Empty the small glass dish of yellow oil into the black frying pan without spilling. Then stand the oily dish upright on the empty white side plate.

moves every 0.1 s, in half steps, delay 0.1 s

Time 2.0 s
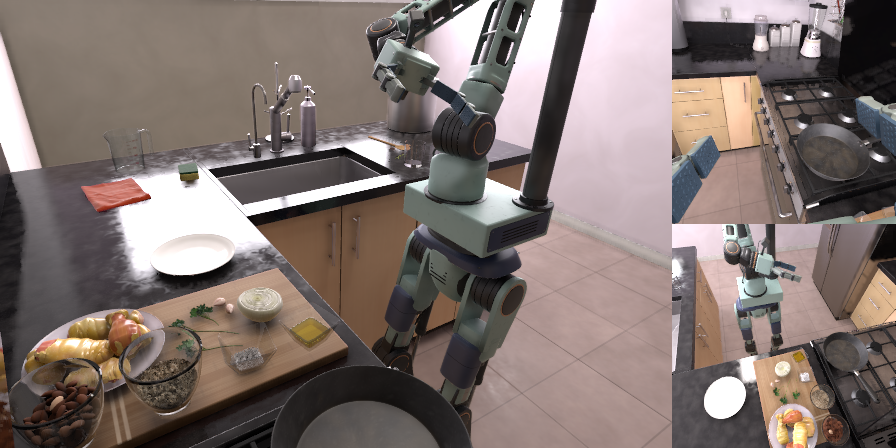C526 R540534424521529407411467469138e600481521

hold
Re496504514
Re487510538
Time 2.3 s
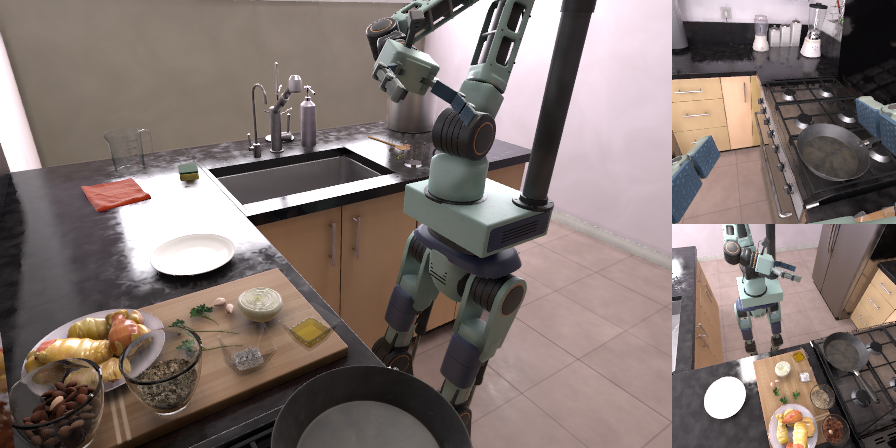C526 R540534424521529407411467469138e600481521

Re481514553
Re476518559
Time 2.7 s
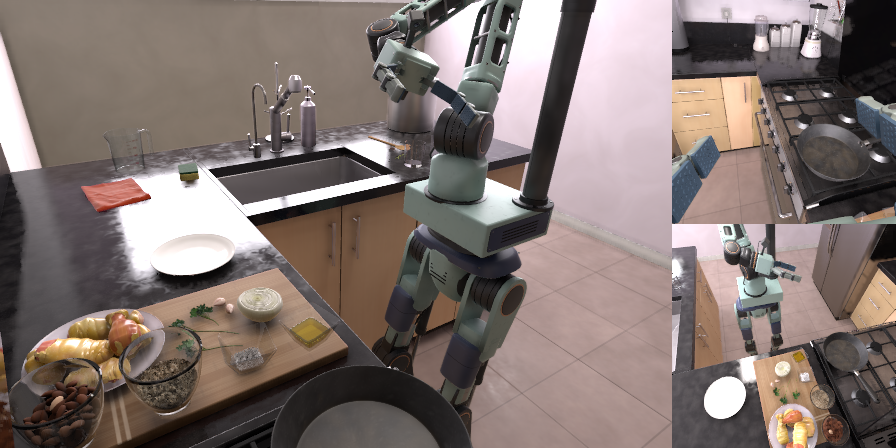C526 R540534424522529407411467469138e596484531

Re470528561
Re466530559
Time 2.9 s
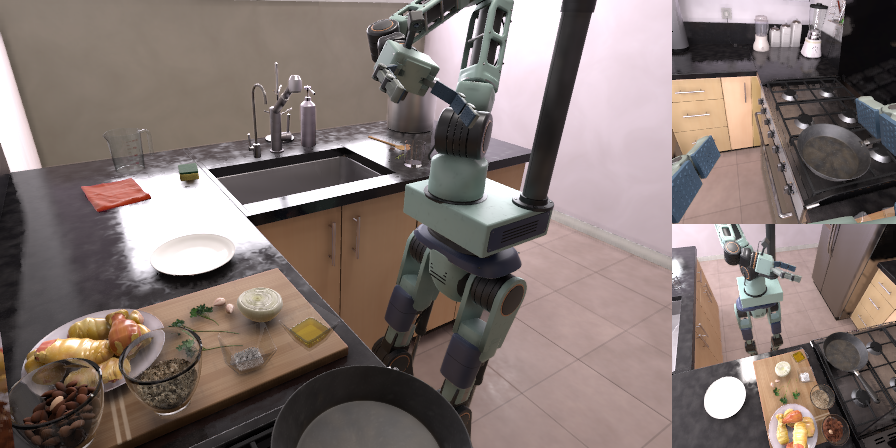C526 R540534424522529407411467469138e593486537

Re464532557
R500502500e462534555
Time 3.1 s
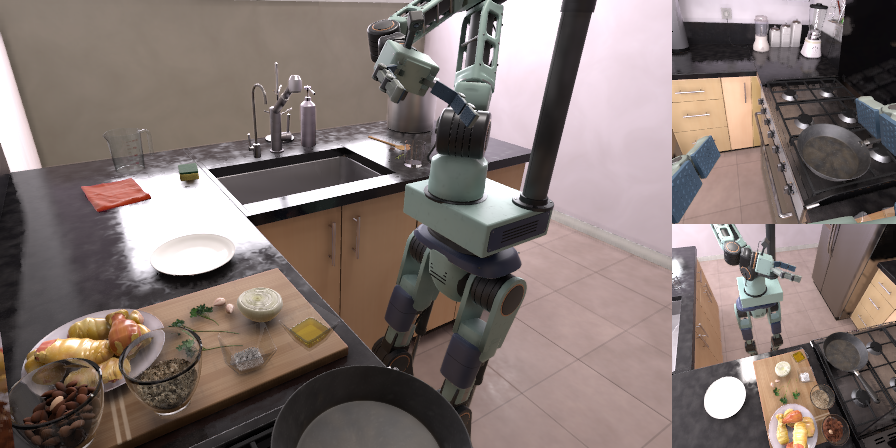C526 R540534424522529407411467469138e589489544

Re461538553
Re459540549
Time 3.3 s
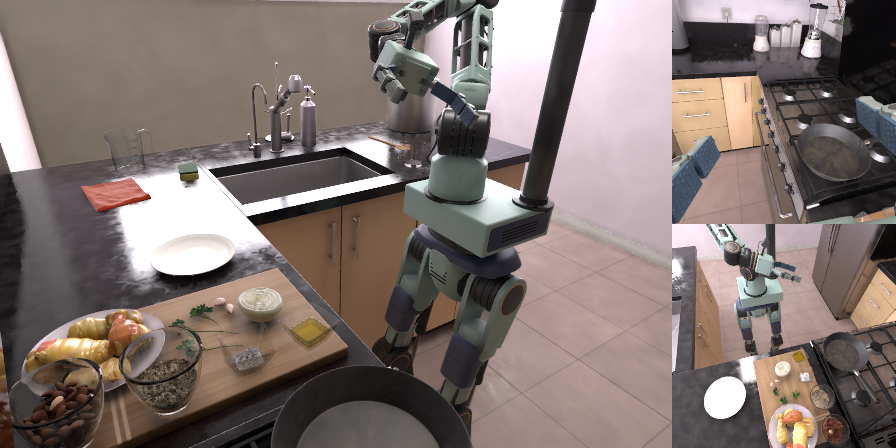C526 R540534424521529407411467469138e585493550

R500500500502500500500e459540545
Re457540541
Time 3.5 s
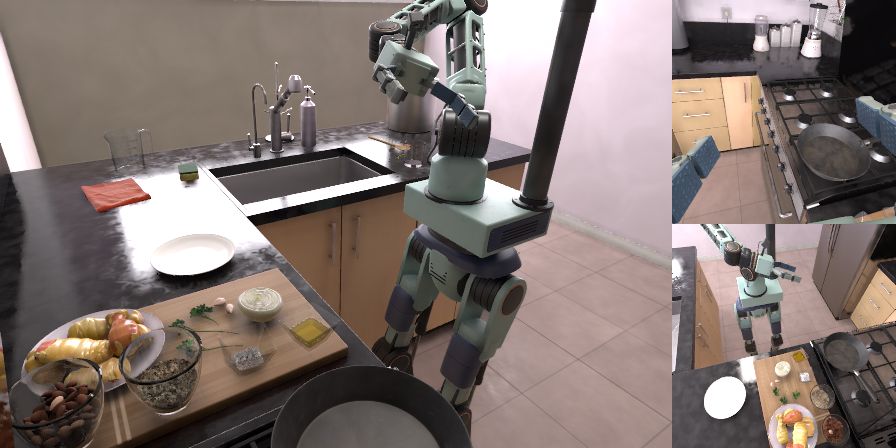C526 R540534424522529407411467469138e580497556

Re457540539
Re457542535
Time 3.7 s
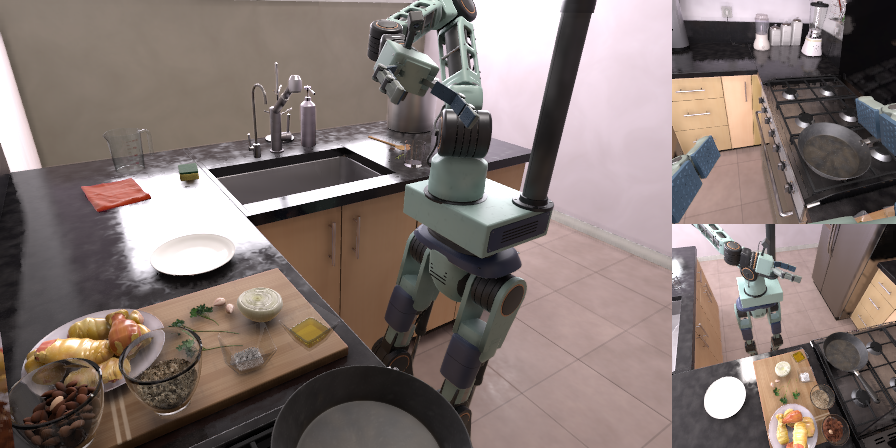C526 R540534424522529407411467469138e575502560

Re457540531
R500500500500500502500e459540527
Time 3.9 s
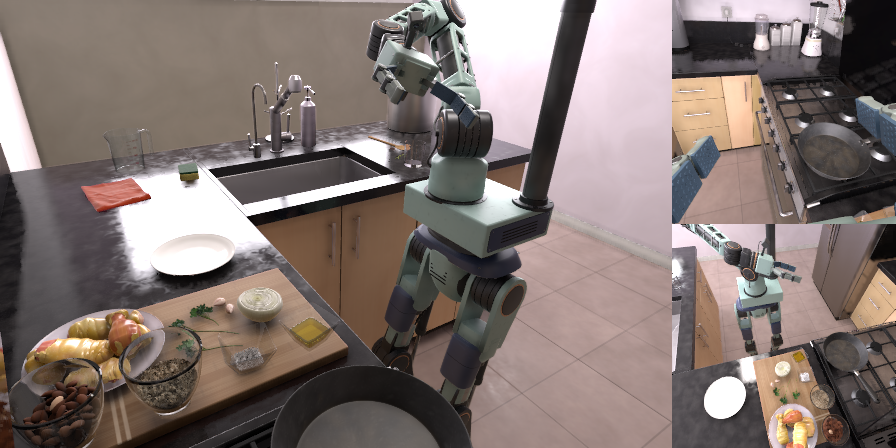C526 R540534424522529407411468469138e570506564

R500502500e459538523
Re461538519
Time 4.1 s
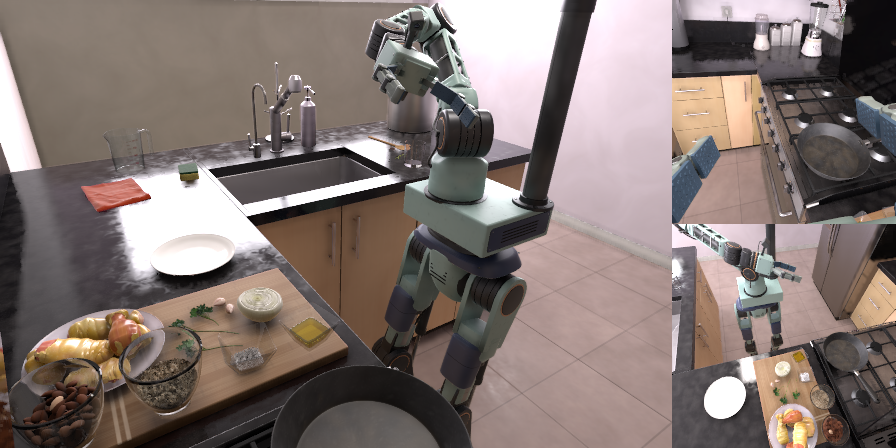C526 R540534424521529407411467469138e566511567

Re460538517
Re462538515
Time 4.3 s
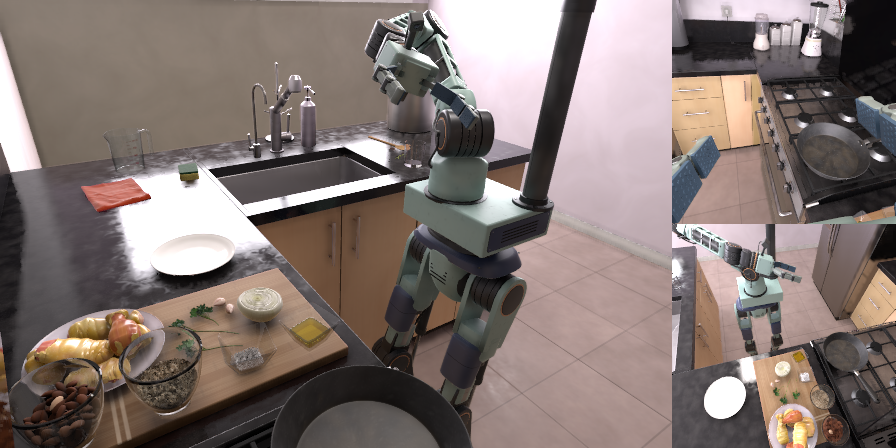C526 R540534424521529407411467469138e561515570

Re462536511
R500500500502500500500e464534509
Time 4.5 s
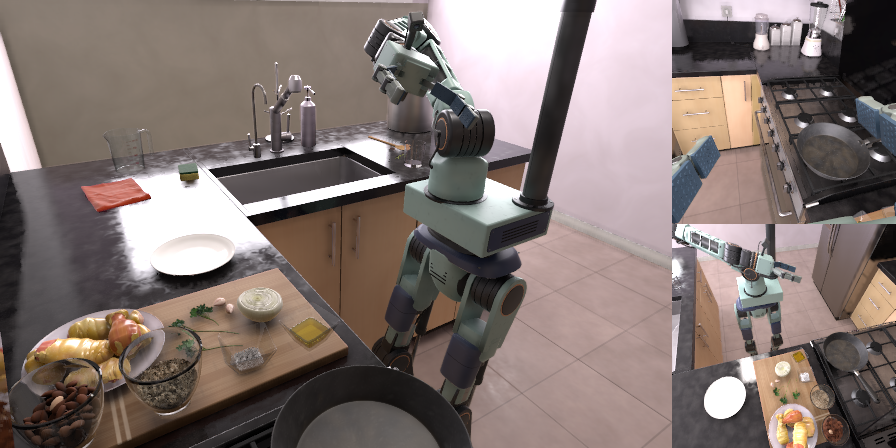C526 R540534424521529407411467469138e557519571

Re464532507
Re464534505
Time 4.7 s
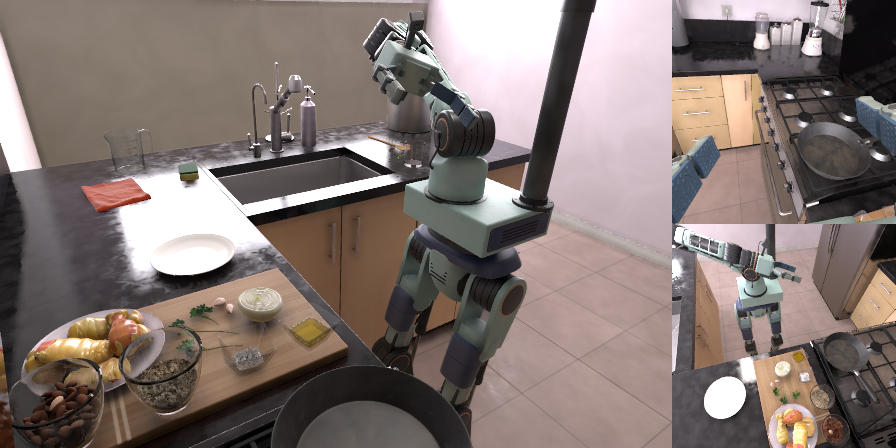C526 R540534424522529407411467469138e553523572

Re464536505
R498504500500502500463e474530503
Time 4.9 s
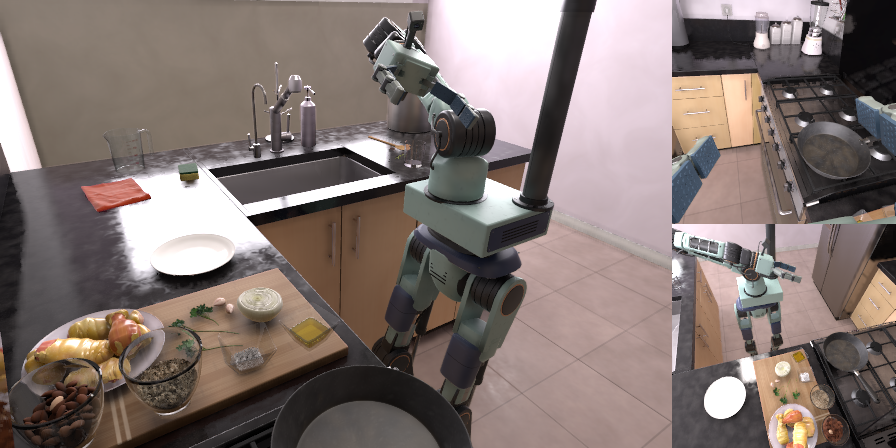C526 R540534424522529407411467469138e548527573

R496508500504502502500e490508500
R492514502508504502500
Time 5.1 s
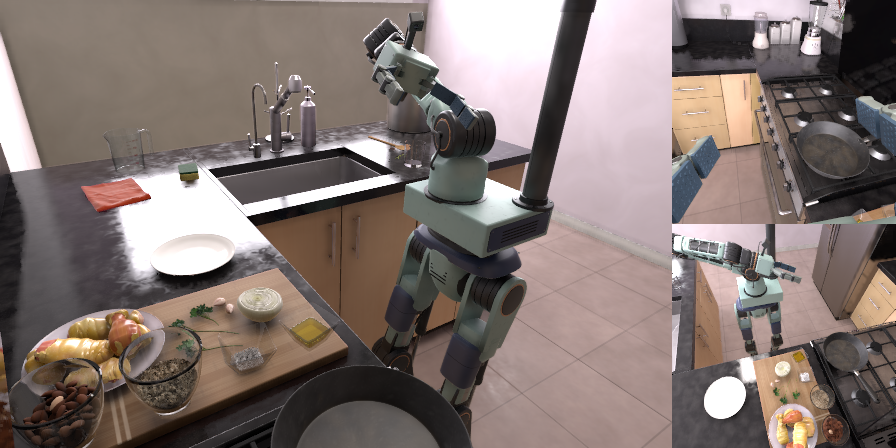C526 R539535424521529407411467470136e545531574

R484524506514508502500
R476536507518510500500
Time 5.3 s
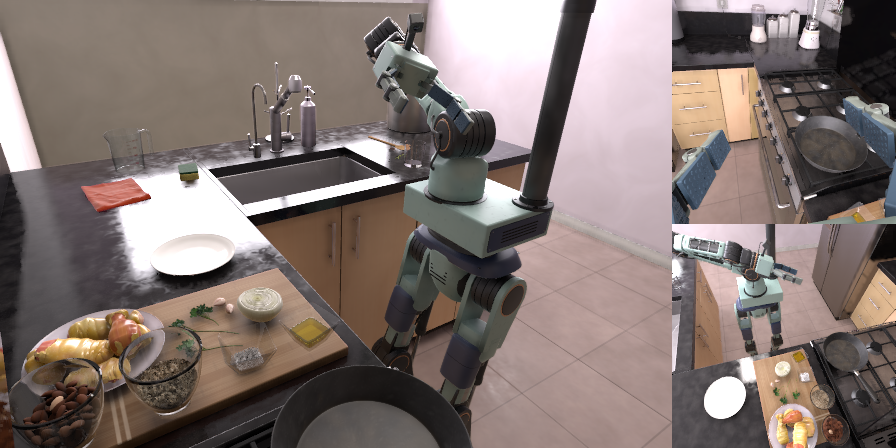C526 R538536424519533408410467470114e546529573

R468546509524514501500
R462554507528516501500
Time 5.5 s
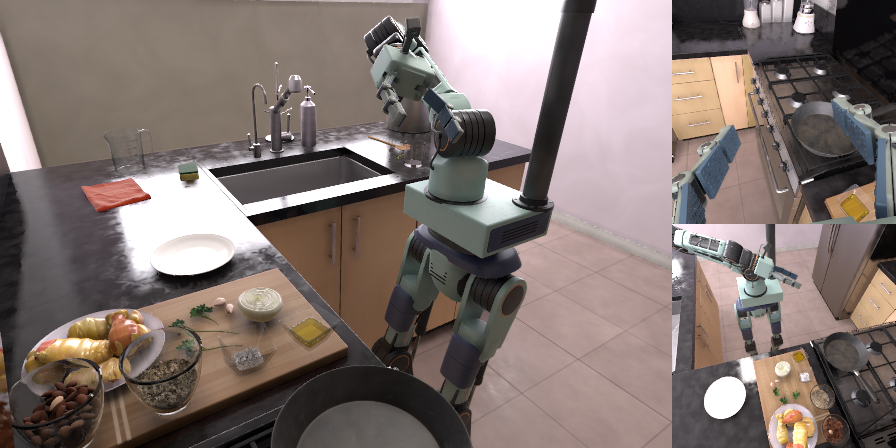C526 R535541425515540410409470471101e550525572

R462558505530518501500e539424465
R460560503530522499500e535422457
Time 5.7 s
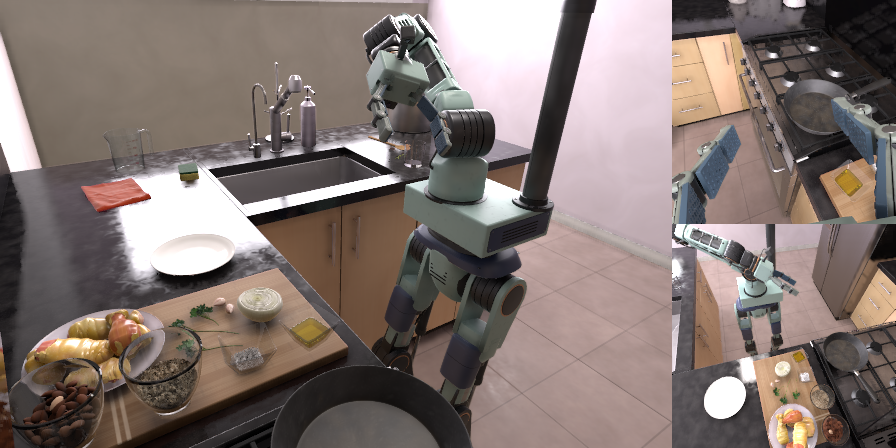C526 R531547426510549414408472474101e554518570

R460562503530524497500e536418445
R462562499528524497500e532418435
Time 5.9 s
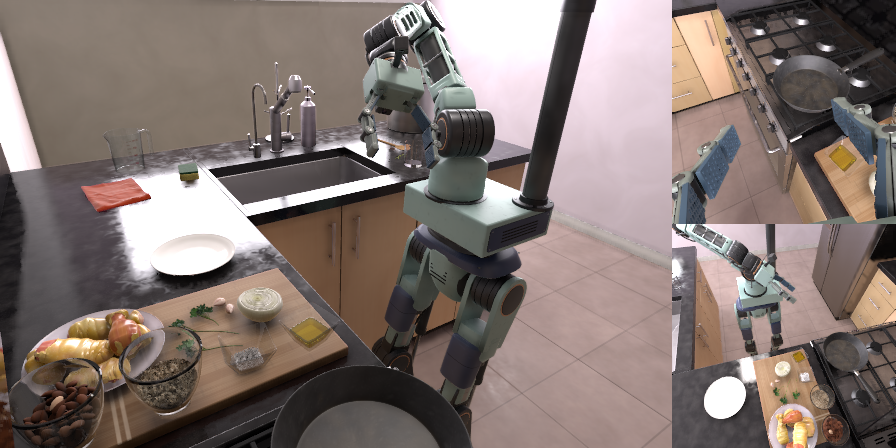C526 R527554426503559419405476479101e558510565

R462562497528526497500e526418425
R462562493526526495500e518420414
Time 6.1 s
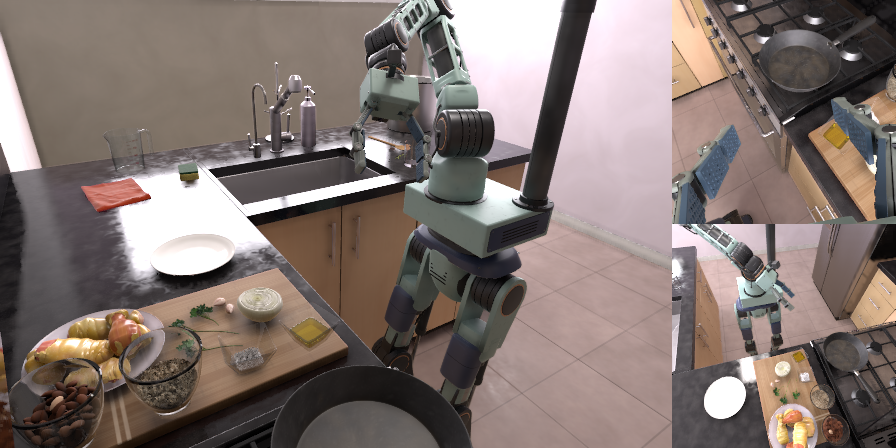C526 R522561426497567426403480485101e561501558

R464560491522526493500e515426406
R464560489520530493500e511430398
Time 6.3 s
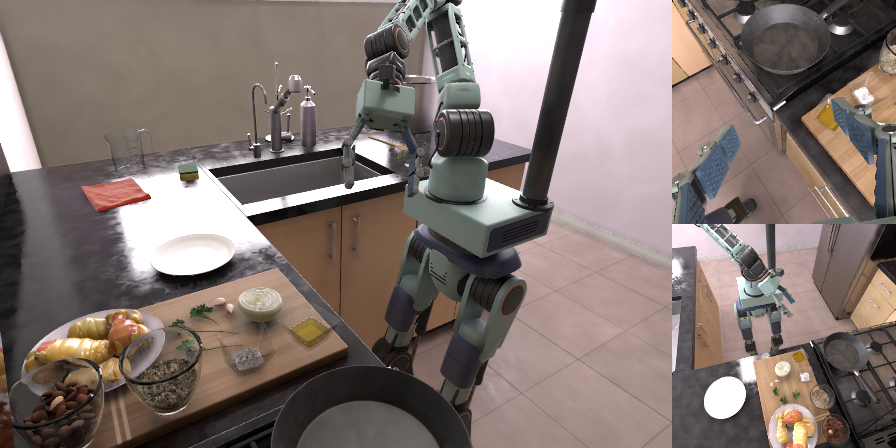C526 R518568425492574433402483493101e562492549

R468558485518530494500e507440394
R468560483516532492500e505446384
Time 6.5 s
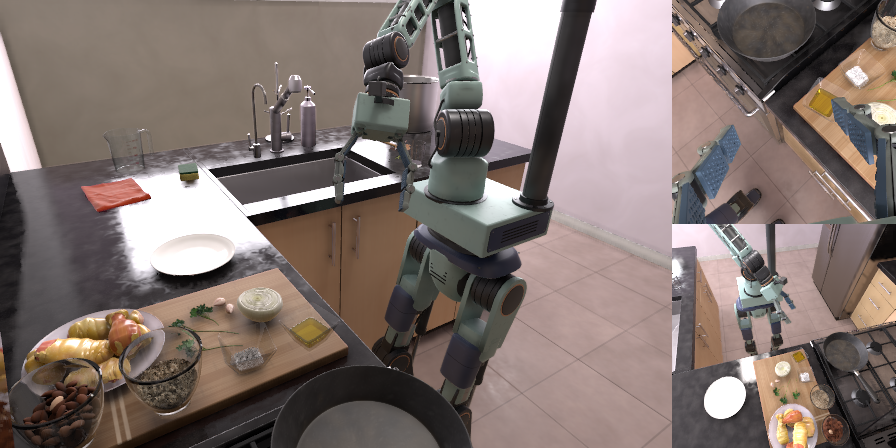C526 R515574424488579440401487503101e563485538

R469560479514534492500e501456380
R469558477510534492500
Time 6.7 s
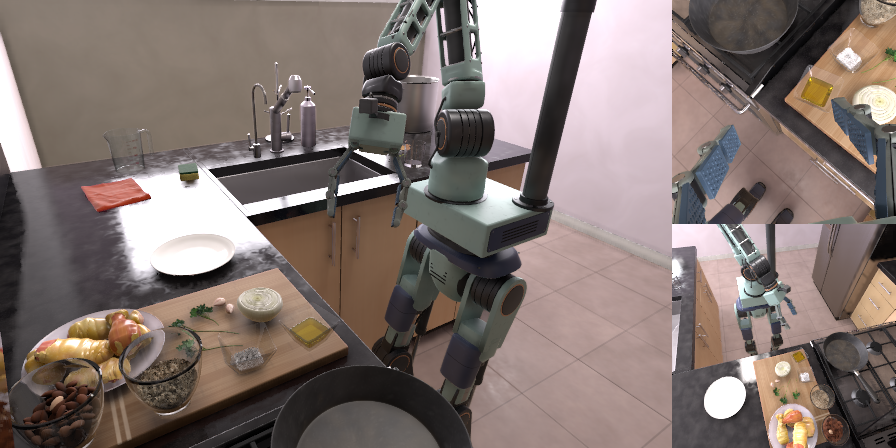C526 R511581421483583446402490514101e563479526

R473554477506534494500
R477548479502532496500
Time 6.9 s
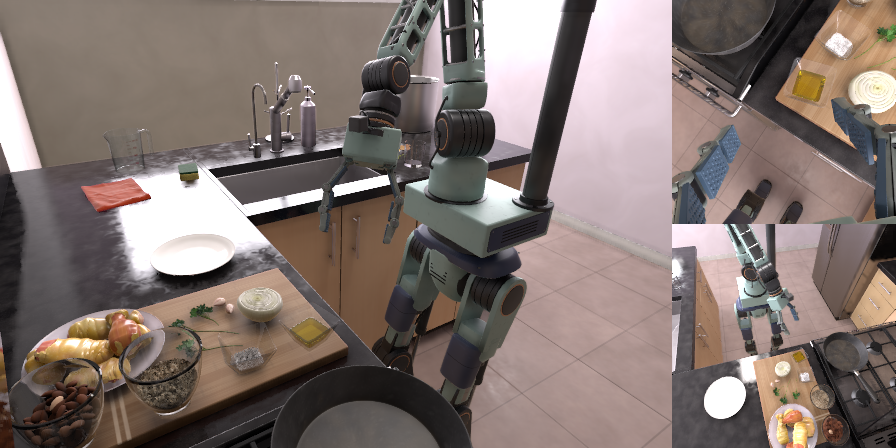C526 R508587419480585452404492526101e563475513

R484534484500524498500
R490520490500514498500
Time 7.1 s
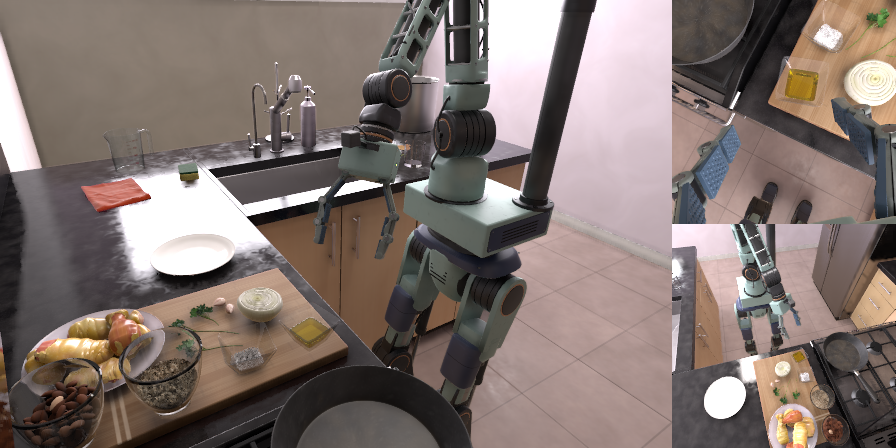C526 R506592416476586455407493537101e563473501

R492514494498510498500
R492514492498510500500
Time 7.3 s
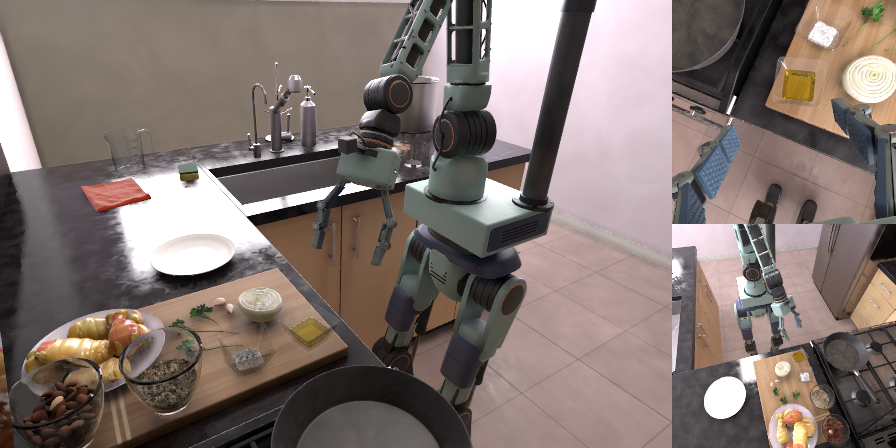C526 R505594416474586456409494541101e564473495

R494514492498512500500e528500445
R492514488498512500500e538502431
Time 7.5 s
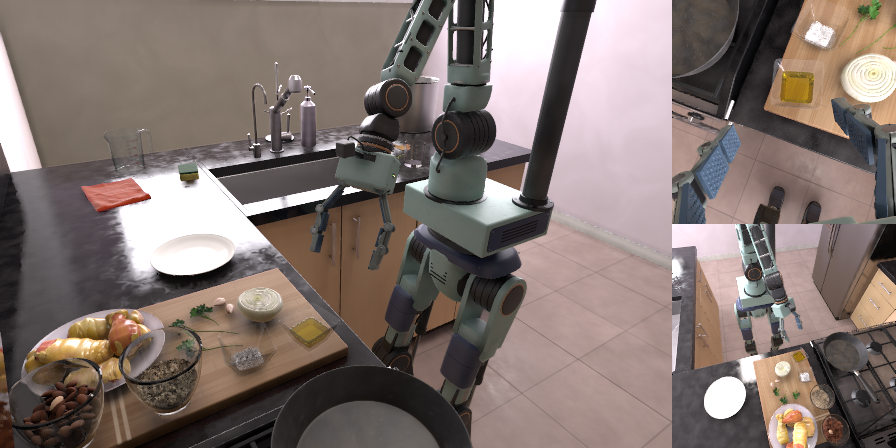C526 R504596415473586456411495545101e564473492

R488518486496516500500e526506433
R486522484494520500500e507508446
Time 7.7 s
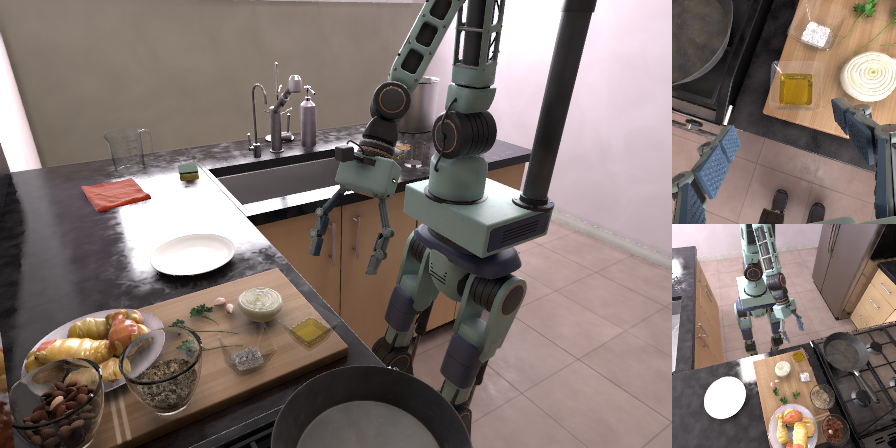C526 R503597414470585457413495550101e568473484

R486524486492522502500e499508454
R490524488492520502500e503510454
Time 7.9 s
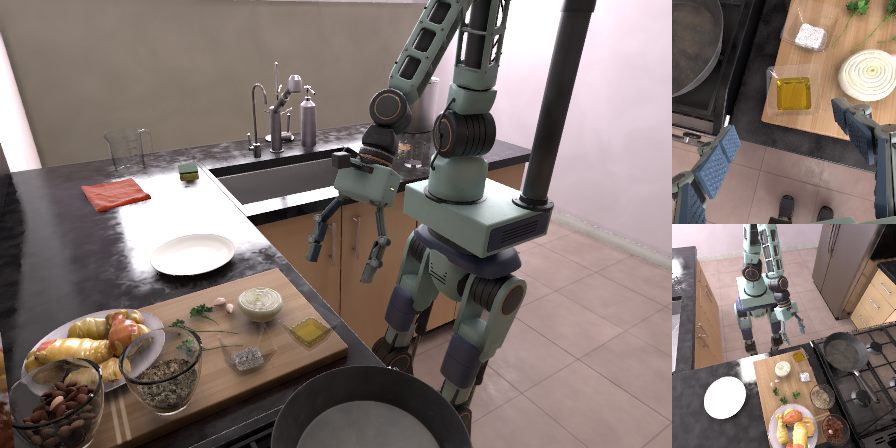C526 R501600412467585458418496557101e570474477

R490520490492518502500e513512450
R488518490492518504500e528518439
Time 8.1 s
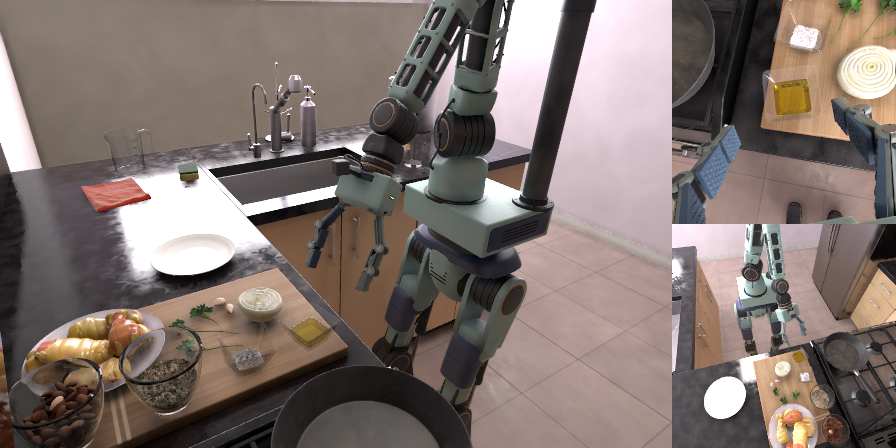C526 R501603411464583458422497562101e570475472

R488514490492518506500e540524431
R488514490490518506500e550530425
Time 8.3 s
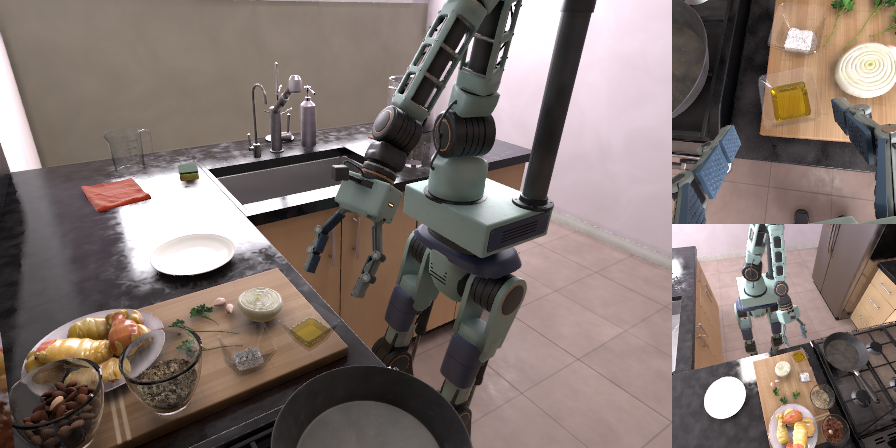C526 R500605410460582459426498568101e572477466

R488512490490516506500e548534429
R492508494492510506500
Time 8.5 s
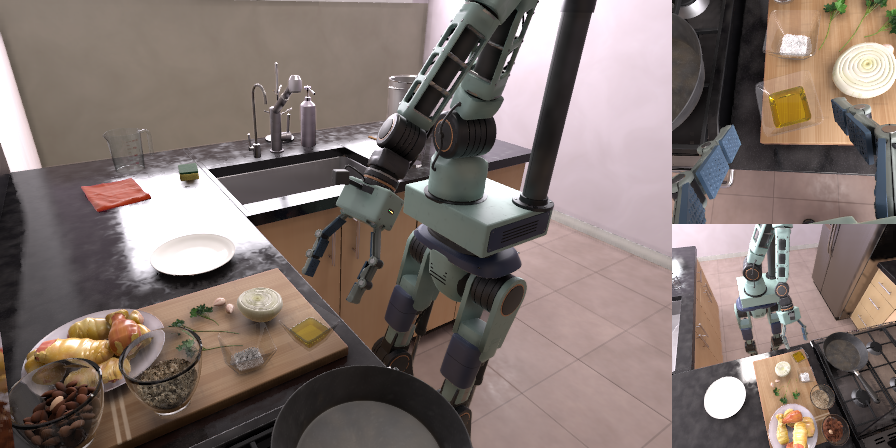C526 R498607409456579458431499572101e577480458

R496504498496506504500
R498502500
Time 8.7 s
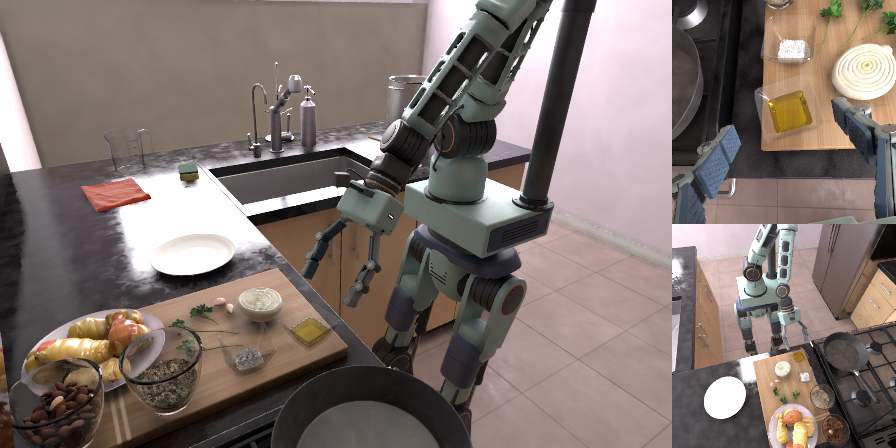C526 R498608408453577458433500574101e581483452

hold
hold
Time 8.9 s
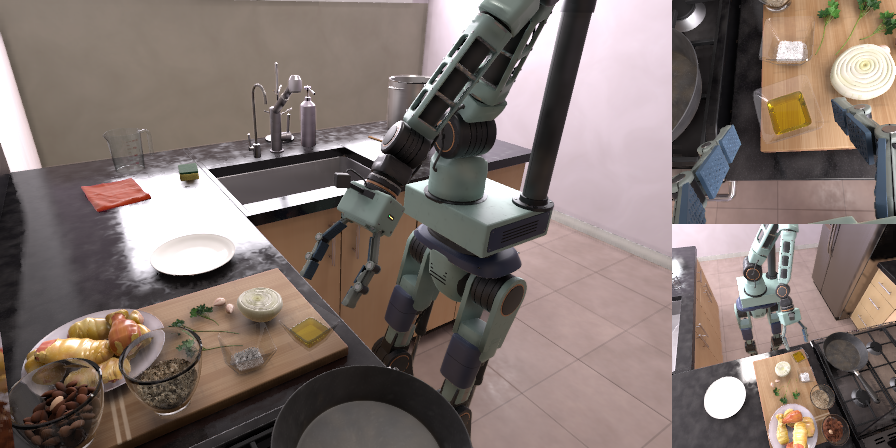C526 R498608408452577458434500575101e583484450

R498506500
R496514498498498500500
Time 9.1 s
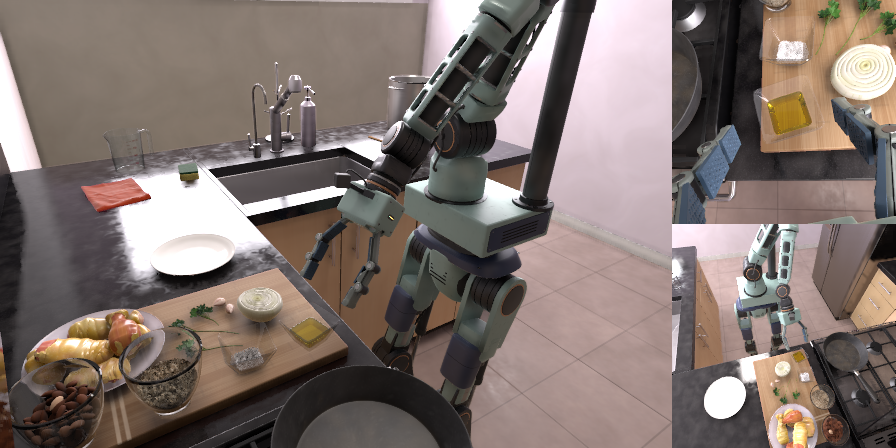C526 R497608408452577458434500575101e583484450

R490524494496496504500
R484534492496492506500
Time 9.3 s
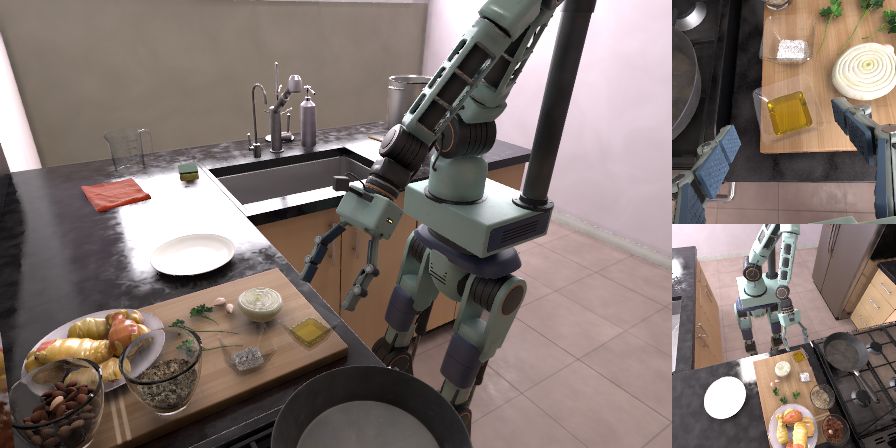C526 R497610408452577457433500574101e582485448

R482540488496494504500
R480542485498496502500
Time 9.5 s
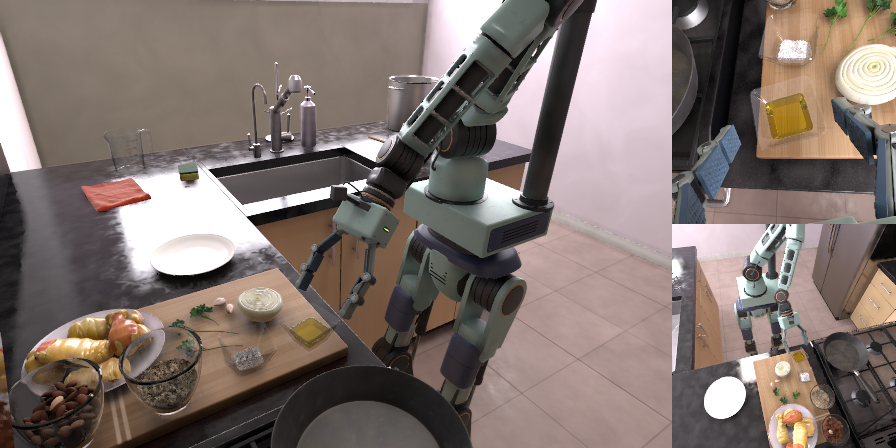C526 R495614407452575454431500572101e583491440

R484538486
R486530488
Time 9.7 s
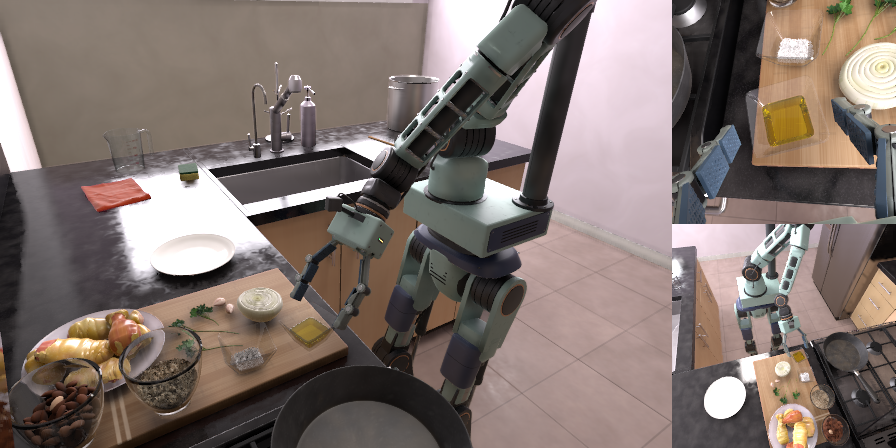C526 R493619405452574453430500571101e581497432

R488522490
R490518494
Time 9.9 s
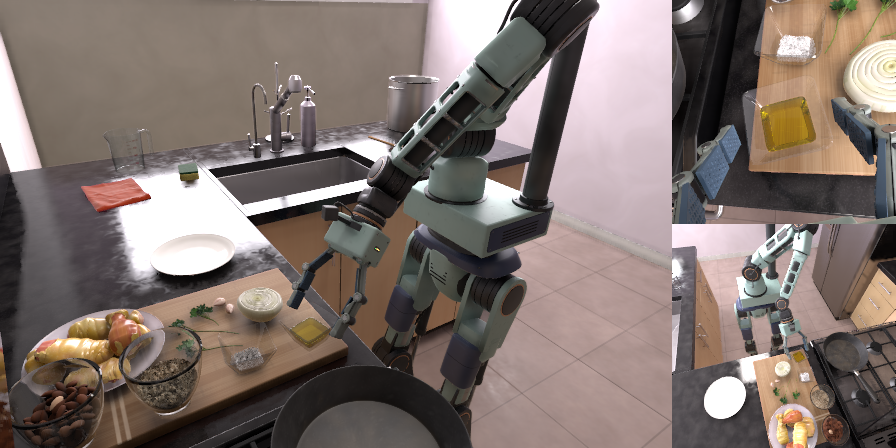C526 R491622404452574453430500571101e579501428

R494514494
R496512494
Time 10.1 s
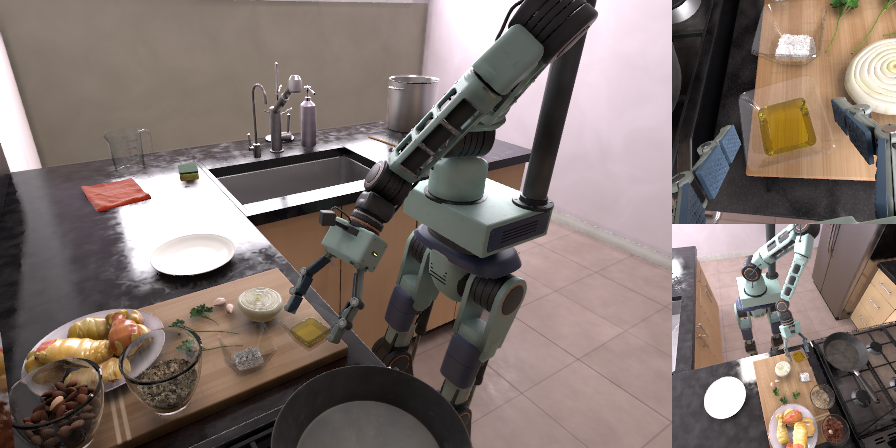C526 R491624403452574453430500571101e578503426

hold
hold
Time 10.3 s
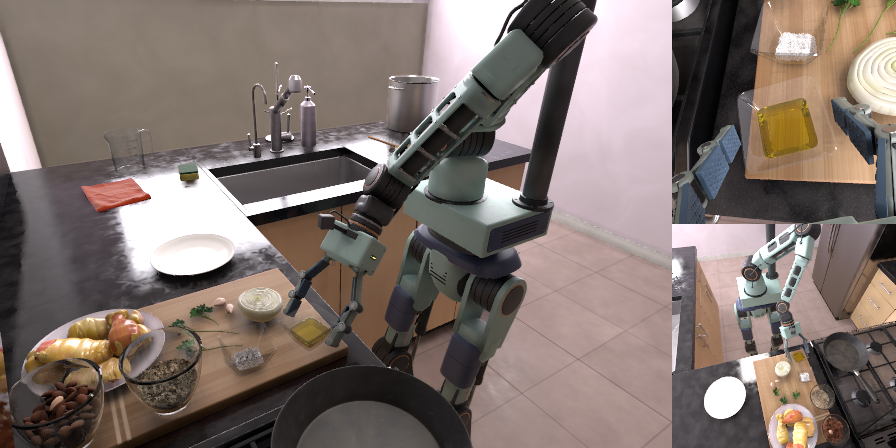C526 R490625402452574453430500571101e578504425

hold
R500500500500500500463
hold
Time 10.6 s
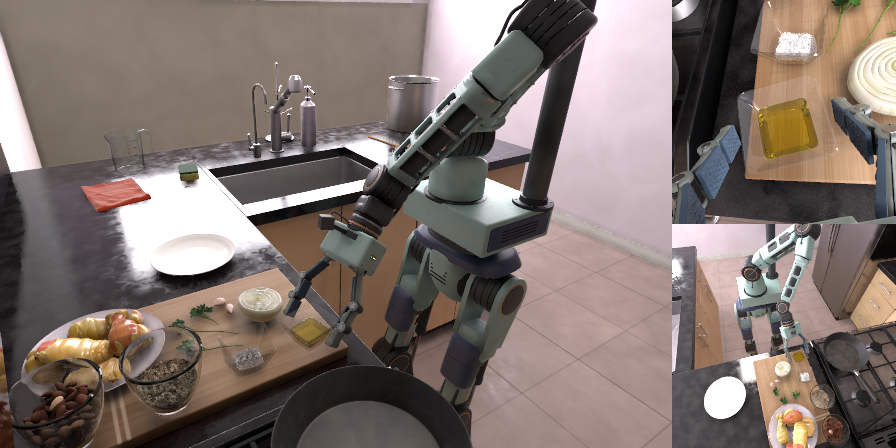C526 R490625402452574453430500571101e578505424

hold
hold
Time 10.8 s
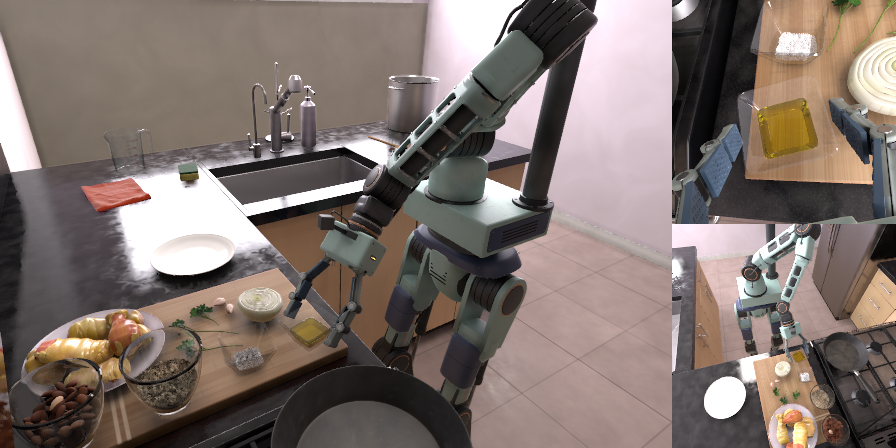C526 R490625402452574453430500571091e578505424

hold
hold
